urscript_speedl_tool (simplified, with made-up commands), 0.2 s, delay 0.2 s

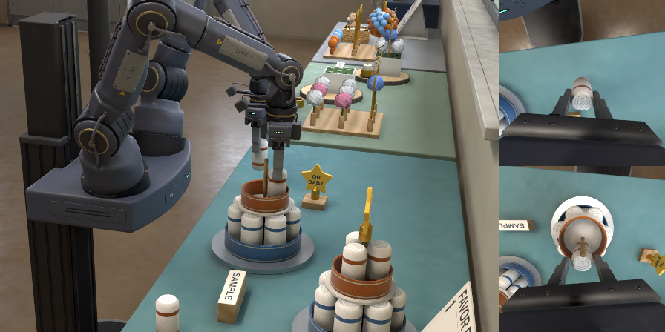R 82 577 1469, 0 100 0, 7 0 100, 49. L 50 648 1828, 0 100 0, 42 0 91, 40. Base. Camera 781, 1 36 93, 100 -3 0

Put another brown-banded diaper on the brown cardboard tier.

right: speedl(in_tool([0.058, -0.113, -0.071, 0.00, 0.00, -0.02]), a=5)
right: rq_move(93)
left: speedl(in_tool([-0.102, -0.192, -0.098, -0.01, 0.00, 0.25]), a=5)
left: rq_move(175)
set_base([0.000, 0.000, 0.00])
